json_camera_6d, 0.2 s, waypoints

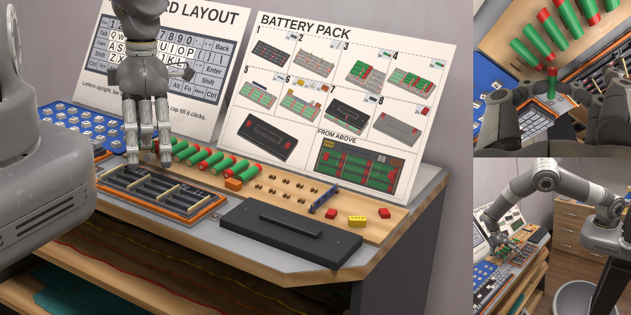R -182 -26 1299, -2 95 32, 23 31 -92, 10, tips 0 -18 158, 30 99 175, 0 15 160, -30 101 174. Base. Camera 589, 2 -90 -43
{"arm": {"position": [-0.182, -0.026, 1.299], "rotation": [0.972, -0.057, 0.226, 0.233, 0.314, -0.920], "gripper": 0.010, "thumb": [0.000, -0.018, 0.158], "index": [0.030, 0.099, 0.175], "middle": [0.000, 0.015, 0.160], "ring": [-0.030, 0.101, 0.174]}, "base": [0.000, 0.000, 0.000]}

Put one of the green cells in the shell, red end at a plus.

{"arm": {"position": [-0.189, -0.008, 1.258], "rotation": [0.964, 0.180, -0.195, -0.247, 0.339, -0.908], "gripper": 0.000, "thumb": [0.000, -0.015, 0.157], "index": [0.030, 0.098, 0.175], "middle": [0.000, 0.009, 0.157], "ring": [-0.030, 0.100, 0.174]}, "base": [0.000, 0.000, 0.000]}
